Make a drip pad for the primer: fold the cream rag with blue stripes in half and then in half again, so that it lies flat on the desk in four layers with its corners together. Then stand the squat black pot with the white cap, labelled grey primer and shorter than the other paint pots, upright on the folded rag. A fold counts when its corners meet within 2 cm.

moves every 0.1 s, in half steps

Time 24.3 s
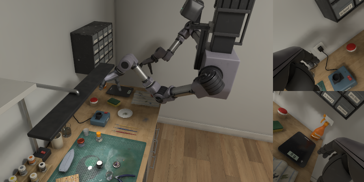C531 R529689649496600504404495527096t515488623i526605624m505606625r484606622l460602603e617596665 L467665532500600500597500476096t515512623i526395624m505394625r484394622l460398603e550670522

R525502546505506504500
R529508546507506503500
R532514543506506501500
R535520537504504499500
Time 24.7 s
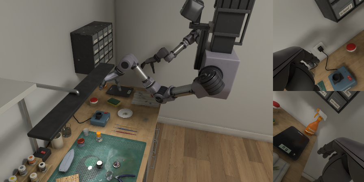C531 R535691658494599508405492531096t515488623i526605624m505606625r484606622l460602603e632610669 L467665532500600500597500476096t515512623i526395624m505394625r484394622l460398603e550670522

R537526528
R536534517501500497500
R535540505498498497500
R532544493495496493500e548618471
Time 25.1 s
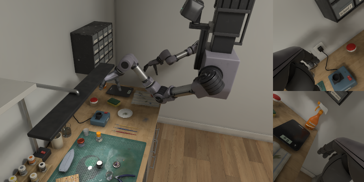C531 R542698661496600507405494530096t515488623i526605624m505606625r484606622l460602603e647633666 L467665532500600500597500476096t515512623i526395624m505394625r484394622l460398603e550670522

R527548479494492495500e535610463
R520548469494488495500e527610455
R514546456491486494500e517616444
R509544445489484495500
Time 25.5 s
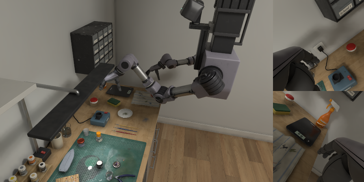C531 R546708653500600501402499522096t515488623i526605624m505606625r484606622l460602603e652657657 L467665532500600500597500476096t515512623i526395624m505394625r484394622l460398603e550670522

R500538440489480498500
R494532436488478501500
R491526434489478502500
R487520436489478502500
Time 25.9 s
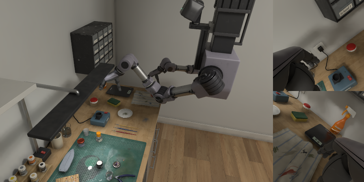C531 R545715640499600493400500506096t515488623i526605624m505606625r484606622l460602603e651677644 L467665532500600500597500476096t515512623i526395624m505394625r484394622l460398603e550670522

R486516437491480504500
R485510443492482506500
R488506450493484505500
R489502459495486503500
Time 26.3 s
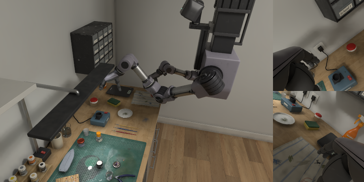C531 R542717628497599488400496493096t515488623i526605624m505606625r484606622l460602603e647689632 L467665532500600500597500476096t515512623i526395624m505394625r484394622l460398603e550670522

R491500470495488503500
R494500480
R497502492498496501500
hold
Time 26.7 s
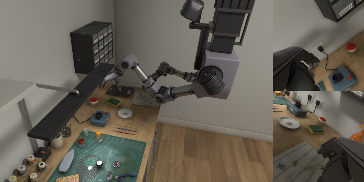C531 R540717624496599486401495488096t515488623i526605624m505606625r484606622l460602603e644692628 L467665532500600500597500476096t515512623i526395624m505394625r484394622l460398603e550670522

R501500502500500500500
hold
hold
B500497500
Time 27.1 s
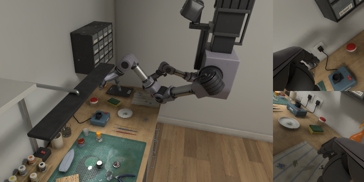C531 R541717624496599486401495489096t515488623i526605624m505606625r484606622l460602603e645692629 L467665532500600500597500476096t515512623i526395624m505394625r484394622l460398603e550670522

B499488501
B499476502
B498463503
B498453503
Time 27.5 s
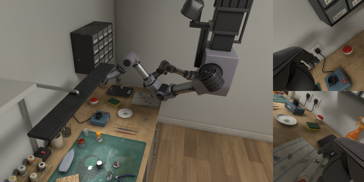C531 R543717634496599486401495488096t515488623i526605624m505606625r484606622l460602603e647692637 L470665542500600500597500477096t515512623i526395624m505394625r484394622l460398603e552670531

B497445504
B497438505
B497434505
B497433505
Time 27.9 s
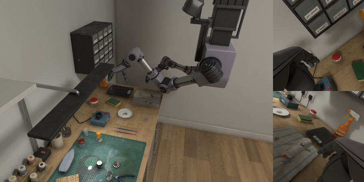C531 R549717659497599486401495487096t515488623i526605624m505606625r484606622l460602603e652692662 L478665565500600500598500478096t515512623i526395624m505394625r484394622l460398603e559670554

B497434505
B497439504
R499500498 B497444504
B498451504
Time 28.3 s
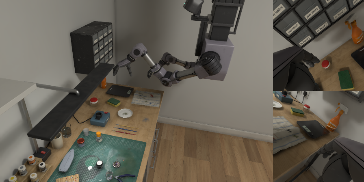C531 R555717683497599486401495485096t515488623i526605624m505606625r484606622l460602603e658692688 L484665588500600500598500480096t515512623i526395624m505394625r484394622l460398603e566670578

B498461503
B499472502
B499485501
hold
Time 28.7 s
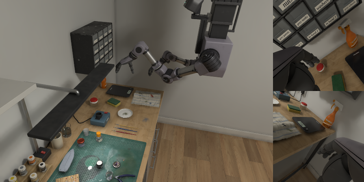C531 R557717693497599486401495485096t515488623i526605624m505606625r484606622l460602603e660692700 L487665597500600500598500480096t515512623i526395624m505394625r484394622l460398603e569670591

hold
hold
hold
hold
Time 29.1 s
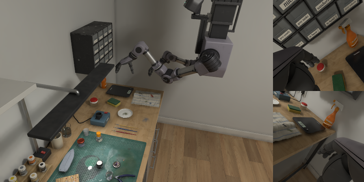C531 R556717692497599486401495485096t515488623i526605624m505606625r484606622l460602603e660692700 L487665596500600500598500480096t515512623i526395624m505394625r484394622l460398603e569670590

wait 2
R500492500e500492500 L500492500e500492500
R500478500e500478500 L500478500e500478500
R500462500e500462500 L500462500e500462500
R500450500e499454503 L500450500e498454501
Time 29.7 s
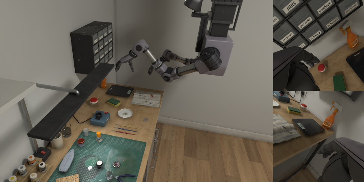C531 R556712692497599486401495485096t515488623i526605624m505606625r484606622l460602603e660688700 L487661597500600500598500480096t515512623i526395624m505394625r484394622l460398603e569665590

R500446500e498452508 L500446500e496450501
R500450500e499454506 L500450500e496454501
R498456501e499456503 L500456500e500456500
R500462500e499460498 L500462500e502460499
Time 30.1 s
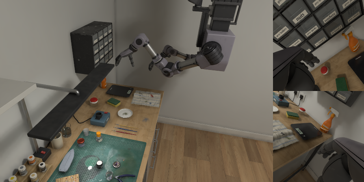C531 R556701692497599486401495485096t515488623i526605624m505606625r484606622l460602603e660678701 L487650597500600500598500480096t515512623i526395624m505394625r484394622l460398603e569655590

R500460500e500458500 L500460500e500460500
R500458500e500458500 L500458500e500458500
R500466500e501462494 L500466500e503462501
R500478500e502470489 L500480500e506472498
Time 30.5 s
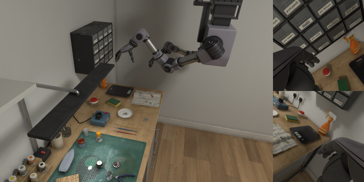C531 R556693692497599486401495485096t515488623i526605624m505606625r484606622l460602603e660669701 L487642597500600500598500480096t515512623i526395624m505394625r484394622l460398603e569647590

hold
hold
hold
hold
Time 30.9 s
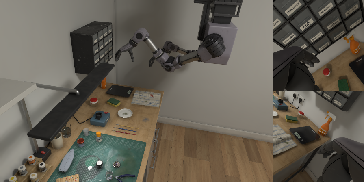C531 R556693692497599486401495485096t515488623i526605624m505606625r484606622l460602603e660668700 L487641597500600500598500480096t515512623i526395624m505394625r484394622l460398603e570645590

R500500500
R501504497t500503501i500497501m500497500r500497500l501498501 L501508494500502500500t500497501i500503501m500503500r500504500l501502501
R500510493500498500500t500507501i499493501m500493500r501493500l501495503 L503526486499504498500t500494501i499507501m500507500r501507500l501505503
R501518487t500510501i499490501m500490500r501490500l502493503 L505550475496506498500t500490501i499510501m500510500r501510500l502507504
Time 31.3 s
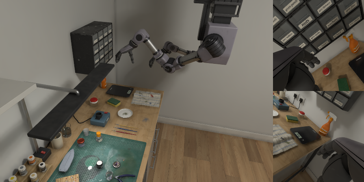C531 R556694691497599486401495484093t515493624i525600626m505602625r484601622l461599605e660669698 L487645595501600499598499478093t515508624i525400626m505399625r484399622l461401605e570647589

R503524483497496499500t500511500i499490500m500489500r501490500l501494503 L508568465496510498500t500489500i499510500m500511500r501510500l501506503
R502530479497496499500t500510500i499491500m500489500r501490500l501494503 L510582459496512498500t500489500i499509500m500511500r501510500l501507503
R502532479497496499500t500510500i499490500m500489500r501489500l501494503 L510584459497512495500t500490500i499510500m500511500r501511500l502507503
R502532474497494499500t500511500i499490500m500489500r501489500l502492502 L513588459497514495500t500489500i499511500m500511500r501511500l502509502
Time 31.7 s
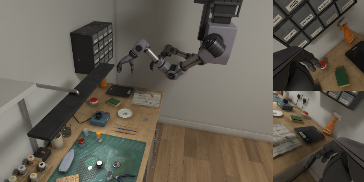C531 R557700686498599483402495481067t515506624i524587626m505588625r486588622l463591609e660673691 L489662586503600496595496470067t515494624i524413626m505412625r486412622l463411609e575657581

R502532474497494499500t500511500i499490500m500489500r501489500l502491501 L518584463498514497500t500489500i499510500m500511500r501511500l502510501
R502534472497494499500t500512500i499490500m500489500r501489500l502491500 L526586470499516498500t500488500i499510500m500511500r501511500l502510500
R503534469497494499500t500510500i499489500m500489500r501489500l502492499 L532586476501516497500t500490500i499510500m500511500r501511500l502510500
R503534466497494499500t500510500i499489500m500489500r501489500l502492499 L538588481502518496500t500490500i499511500m500511500r501510500l502510500
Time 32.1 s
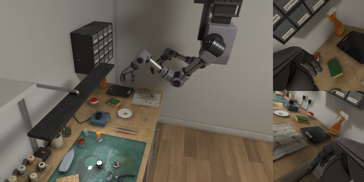C531 R557707680499598481403494477040t515519624i523574626m505574625r487574622l465578609e659677682 L495680580505600495591494459040t515481624i523426626m505426625r487426622l466424610e583667573

R504534463497494499500t500508500i499494500m500495500r500495500l502491500 L543586488504518495500t500492500i499506500m500505500r500505500l501504500
R505534462497494499500t500502500i500496500m500496500r500496500l501495500 L547582494505520497500t500497500i500504500m500504500r500504500l501504500
R504532461496492498500m500499500l501495500 L552578498507520495500t500501500m500501500l501503500
R505530458496492498500t500503499i500496499m500497499 L558576503509518496500t500497499i500504499m500503499
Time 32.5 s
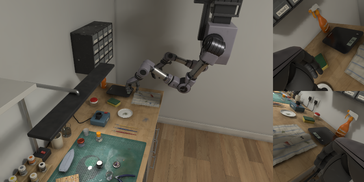C531 R558714672501598479404495472031t515523624i522569626m505569625r487569622l467570609e658680671 L506698579508600498584493446031t515477624i522431626m505431625r487431622l467430610e594674566

R501530456496492501500t500501500i500499500m500499500l500499500 L561572507511518498500t500499500i500501500m500501500l500501500
R504530453496492501500t500502500i500499500l500499500 L567568512512518496500t500498500i500501500l500501500
R503528452496492501500i500501500 L569564515512516496500i500499500
R504526449496492501500 L572560520515516497500
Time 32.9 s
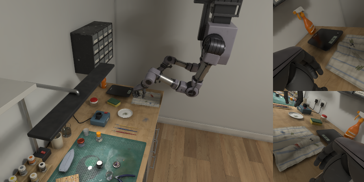C531 R559721662502597476406493467028t515525624i522568625m505568625r487568622l467569609e657682660 L520712582510599506576496435027t515475624i522432625m505432625r487432622l467431610e608679561

R504524449496490501500i500501500 L574554522515516497500
R504524446496490501500 L576552523517514496500
R503522444496490501500 L578546524518512497500
R502520443496490501500 L580542525518512497500
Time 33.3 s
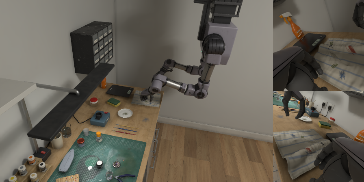C531 R559726650503596473409492460028t515525624i522568625m505568625r487568622l467569609e655682649 L536722587512598516569503428027t515475624i522432625m505432625r487432622l467431610e623681559

R502518443494490502500 L580538525519510499500
R501514448494492502500 L572534523518508497500
R504512461496494501500 L555526516513506498500
R501506477 L531514510509504499500
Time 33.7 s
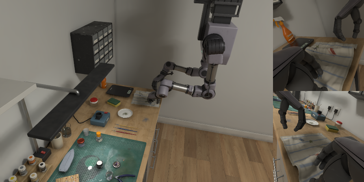C531 R560728640504595470411489456028t515525624i522568625m505568625r487568622l467569609e653681640 L550728592515595526565510425027t515475624i522432625m505432625r487432622l467431610e636681557

R499504491 L513506505
hold
hold
hold
hold
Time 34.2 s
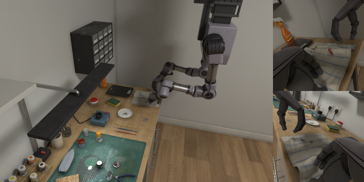C531 R560729639504595470411489456028t515525624i522568625m505568625r487568622l467569609e653681638 L551729592515595527565511425027t515475624i522432625m505432625r487432622l467431610e637681557

R500500500
R502506499 L501508502
R502514496 L504516502502502499500
R502522496502498499500 L508522504
R502526496 L508524504502500499500
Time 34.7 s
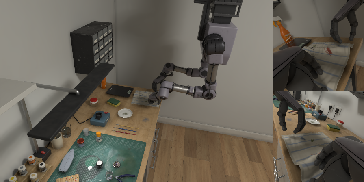C531 R560731639504595470411490455028t515525624i522568625m505568625r487568622l467569609e653681638 L551731592516595527564511424027t515475624i522432625m505432625r487432622l467431610e637681556

R501526497 L506526505
R501524497503500501500 L505526504
R499520498 L501522502
R499516498 L501516502
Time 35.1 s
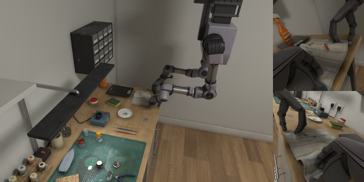C531 R560737638504596471411490455028t515525624i522568625m505568625r487568622l467569609e653681638 L552737593516595528565511425027t515475624i522432625m505432625r487432622l467431610e637681556

R502512499 L501510502
Rr500501500 L501508502
L503506501t499500500r500499500
R502506499
Rt498500500 L503504501t498500500
hold
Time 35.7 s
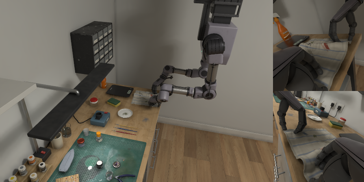C531 R560737638504596472411491455029t516525624i522568625m505568625r487568621l467569609e652681638 L552737593516595528565511425027t516474624i522432625m505432625r487432621l467431610e637681556

Rr500501501
hold
Rt498501500i500498500m500498500r500500501l500499500 L501504502t498500500i500501500m500502500r500501500l500502500
R502506499498500501500t499504500i499495500m500495500r500496500l501495500 L499504503503500501500t499496500i500505500m500505500r500504500l501505500
R499506498497500502500m500495500r500495500 L498504504504500502500m500505500l501505500
R498506497497500502500t499505500i499494500m500495500l501495500 L498504504504498502500i500505500m500505500r500504500l501506500
R497506495497502502500t499504500i499494500m500495500r500495500l501495500 L499504506504498502500t499497500i500505500m500505500r500504500l501506500
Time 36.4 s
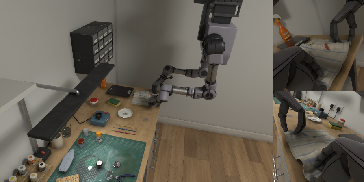C531 R559737638503595470411489455019t516528624i522562626m505562625r488564622l468564609e652681638 L552737594515594530565513425018t516470624i522437625m505438625r488436621l469437610e637681556

R497506495498502504500t499504500i499494500m500495500r500495500l501495500 L499504506t499497500i500505500m500505500r500504500l501506500
R497506495t499504500i499494500m500495500r500495500l501495500 L499504506504500502500i500505500m500505500r500504500l501506500
R497506495498500504500t499505500i499494500m500495500r500495500l501495500 L498504504t499497501i500505500m500505500r500504500l501506500
R497506495t499505500i499494500m500495500r500495500l501495500 L498504504504498502500t500497501i500505500m500505500r500503501l501506500
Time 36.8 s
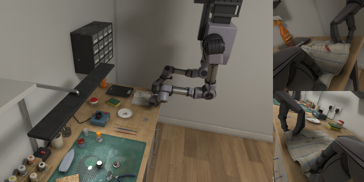C531 R558737637500595469411486456008t516533624i521555626m505556626r488557621l470557609e652681638 L551737595514594532565516426008t516467624i521443626m505444626r488441621l470445610e637681556

R497506495497502502500t499505500i499493499m500494500r500496500l501495500 L496504505502498503500t499497500i499505500m500506500r500503501l501507499
R497506495497502502500t499505500i499493499m500494500r500496500l501495500 L499504506502498503500t499495500i499506500m500506500r500504501l501506499
Rt500505500m500495500r500496501l501495500 Lt499495500i499506500m500506500r500504500
Rt500505500m500495500r500496501l501495500 L503506501502500499500t500495500i499506499m500505500r500504500
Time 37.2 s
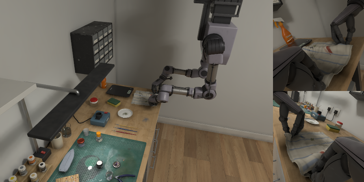C531 R556737637498595468411484457000t515537625i520548625m505549625r489552621l471551609e652681638 L550737596511594533566518427000t515463625i521449626m505450626r489447621l472451609e637681556

Rt500506500r500496500 Lt500494500r500505500
R504504499t500507500r500495500 L503504498t500495499i500503499m500501499r500505500
R499492503497504495500t500509499 L499490498500496493500t501484495i499508497m500505498r500504500
R492474506494508492500m500499500 L489472498499492488500t503473488i499514494m500509495
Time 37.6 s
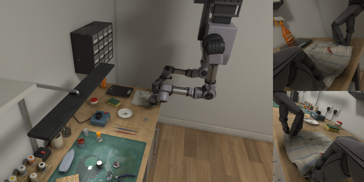C531 R556736637499594467410485459000t514539626i521549625m505547626r489547622l472549609e652681638 L550736596514593534568516428000t514462626i521450625m505451626r489452622l472451609e637681556

R476450511493512486500t502516494i499492497m500496498 L474450501501488484500t504469486i499516493m500510495
R463438516493516483500t503524490i499488495m500494497 L461438500502484482500t503476491i499512495m500508496
R450444520494518480500t504531485i499483492m500491495 L448444502501482477500t502483494i499506498m500507497
R438454523495520479500t505532484i499482492m500491495 L436454506500480476500
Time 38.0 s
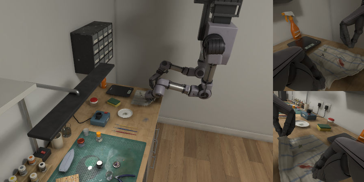C531 R548724640507592462405495470000t514543625i521549625m505548626r489546622l472549609e644681639 L541724596523590537577506437000t514461625i520453625m505451627r489453621l472451609e630681558

R425470525498520480500t501501499i500501500m500503499r500504500l499504500 L425470511497480475500
R418486525500522478500t501500500i500501500 L420484511494478477500
R415502522501522477500 L417502514492478478500
R416514519502522479500t503519493i499490496m500496498l500501500 L417516514492478481500t503480492i499510496m500508496
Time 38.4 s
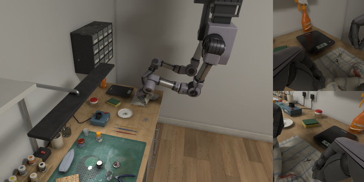C531 R531722646516590459402511486000t514542625i521552626m505551625r489550622l471552609e626679643 L524722599532587538586490450000t514460625i520452625m505450627r489453621l472451609e612680562

R423528515502522482500t502517494i499491496m500496498r500501500 L421528513489478484500t503477491i499511495m500509495
R435538511501522484500t501509497i500495498m500498499 L433536512487480485500t504474489i499513495m500510495
R449540511504520488500t501502499i500498499m500499500 L447538512488484489500t504471487i499514493m500511494
R459542507503518491500m500499500 L458540510487486492500t505469485i499516492
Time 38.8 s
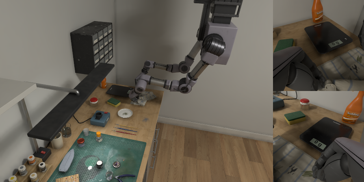C531 R518729648520588457402522501000t514543624i521552626m505551625r489551622l471552609e611675647 L511729602536586535590477463000t514459625i520453625m505450627r489453621l472451609e596675566

R471540503503516493500t501502499m500499500 L471538508487490495500t505468484i499516492m500512493
R481532504502512496500 L480532506491494497500
R491520501t501504498 L489520502494496499500
Rm500499499 Lt505472487i499515493m500512494
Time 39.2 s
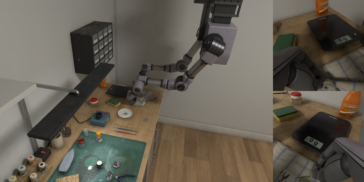C531 R514735649519588457403525507000t514542624i521552626m505550626r489551622l471552609e606672648 L507735603537587531591472469000t514458624i520453625m505450627r489453621l472451609e590672568

Lt504480492i499510496m500509496
R500500500 Lt503485495i499508497m500508496
hold
hold
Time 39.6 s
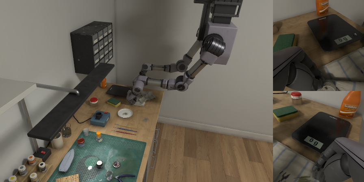C531 R514735649519588457403524507000t514542624i521552626m505550625r489551622l471552609e606672648 L507735603537588531591473469000t514459625i520452625m505449628r489453621l472451609e590672568

R508486504501502504500i500498499l500501500 L500500500503504501500
R517470510500504507500t500497500i500504500m500505500r499506500l499506500 L500500500504508502500
R532458514502504513500t500487501i501512501m500513501r499509500l498509500 L500500500505510504500
R545452523506504520500t500482501i501516501m500517501r499513500l497512500 L500498500508510504500
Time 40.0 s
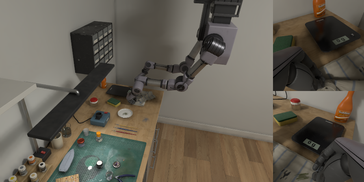C531 R519728651511590458402517510008t515536624i521559626m505558625r488557622l469559609e612675646 L507735603537587532589475463000t514459625i520452625m505449628r489453621l472451609e590672567

R556468525511504524500t500485500i501514500m500512500r499508500 L502498499508510504500
R559488525517502525500i501507499m500507499r499509500l498507500 L501500497505510504500
R556500525517502525500t500498500m500503500l499505500 L500500500505508504500
R550500524516502523500 L498498501507508503500
